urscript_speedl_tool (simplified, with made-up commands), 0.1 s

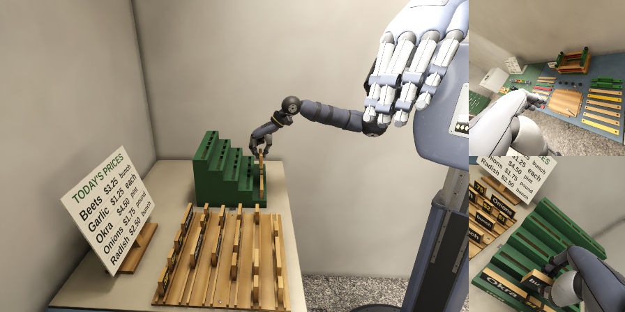R 89 466 1036, -4 100 1, -100 -4 7, 7, tips 14 36 124, 24 57 126, 6 58 125, -10 41 56, -22 42 51. L 202 97 362, 0 100 0, 72 0 69, 96, tips 15 12 123, 21 -106 124, 4 -106 125, -13 -107 122, -28 -104 102. Base. Camera 633, -1 41 91, 100 3 0

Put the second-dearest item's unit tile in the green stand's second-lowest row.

right: speedl(in_tool([-0.221, 0.049, 0.008, -0.56, -0.12, -0.01]), a=5)
right: rq_move(255)
right: set_thumb([0.000, 0.000, 0.000])
right: set_index([0.000, 0.000, 0.000])
right: set_middle([0.000, 0.000, 0.000])
right: set_ring([0.000, 0.000, 0.000])
right: set_little([0.000, 0.000, 0.000])
left: speedl(in_tool([0.000, 0.000, 0.000, 0.00, 0.00, 0.00]), a=5)
left: rq_move(0)
left: set_thumb([0.000, 0.000, 0.000])
left: set_index([0.000, 0.000, 0.000])
left: set_middle([0.000, 0.000, 0.000])
left: set_ring([0.000, 0.000, 0.000])
left: set_little([0.000, 0.000, 0.000])
set_base([0.000, 0.000, 0.00])
